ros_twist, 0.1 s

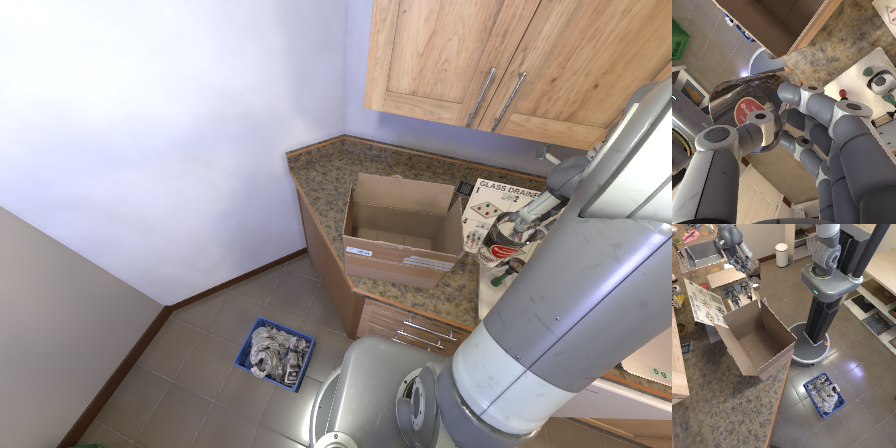R 472 -146 1371, -18 23 -96, 61 -74 -30, 0, tips 0 -10 175, 30 2 175, 0 11 178, -30 3 175. Base. Camera 11 178 1849, 57 17 -81, 29 -96 0

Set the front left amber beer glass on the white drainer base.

twist: {linear: {x: -0.043, y: -0.162, z: -0.070}, angular: {x: 0.00, y: 0.00, z: 0.00}}
gripper: {position: 0.000}
thumb: {thumb_x: 0.000, thumb_y: 0.000, thumb_z: 0.000}
index: {index_x: 0.000, index_y: 0.000, index_z: 0.000}
middle: {middle_x: 0.000, middle_y: 0.000, middle_z: 0.000}
ring: {ring_x: 0.000, ring_y: 0.000, ring_z: 0.000}
cmd_vel: {linear: {x: 0.000, y: 0.000}, angular: {z: 0.00}}
